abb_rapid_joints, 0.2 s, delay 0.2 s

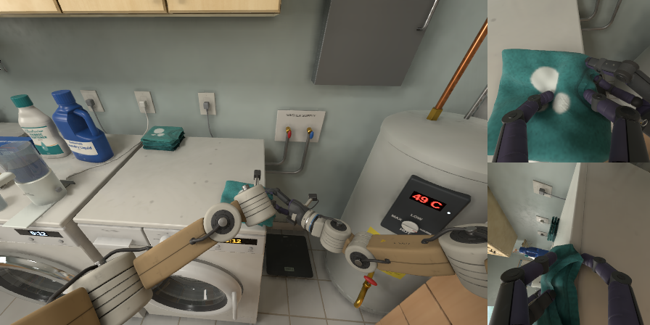R joints 63 30 -116 71 40 -4 -115, 591 -118 1, 77 63 -11, 7 -25 -97, 33, tips 0 -25 146, 0 24 146. L joints 51 -12 -60 70 -6 -79 150, 544 -63 22, 69 -9 -72, -14 -99 0, 43, tips 0 30 146, 0 -30 147. Torso joints 457. Base. Head -3 36. Camera 113 -6 492, 81 -4 -58, -5 -100 0
T_ROB_R: MoveAbsJ [63.3,30.2,-116.1,70.9,40.1,-3.6,-114.8], vmax, fine, tool0;
T_ROB_R: g_MoveTo 32.6;
T_ROB_R: Set_thumb [0.0,-25.4,145.8];
T_ROB_R: Set_index [0.0,23.8,146.1];
T_ROB_L: MoveAbsJ [51.5,-12.5,-59.5,69.9,-5.8,-78.7,150.4], vmax, fine, tool0;
T_ROB_L: g_MoveTo 43.0;
T_ROB_L: Set_thumb [0.0,29.9,145.9];
T_ROB_L: Set_index [0.0,-29.7,146.5];
Set_torso [456.7];
Set_base [0.0,0.0,0.0];
Set_head [-2.9,35.6];

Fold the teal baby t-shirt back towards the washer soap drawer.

T_ROB_R: MoveAbsJ [65.0,31.4,-116.1,73.8,39.1,-4.8,-115.2], vmax, fine, tool0;
T_ROB_R: g_MoveTo 19.3;
T_ROB_R: Set_thumb [0.0,-17.9,145.1];
T_ROB_R: Set_index [0.0,15.4,145.4];
T_ROB_L: MoveAbsJ [51.4,-12.5,-59.5,69.9,-5.9,-78.7,150.4], vmax, fine, tool0;
T_ROB_L: g_MoveTo 43.2;
T_ROB_L: Set_thumb [0.0,29.8,145.9];
T_ROB_L: Set_index [0.0,-29.7,147.5];
Set_base [0.0,0.2,0.0];
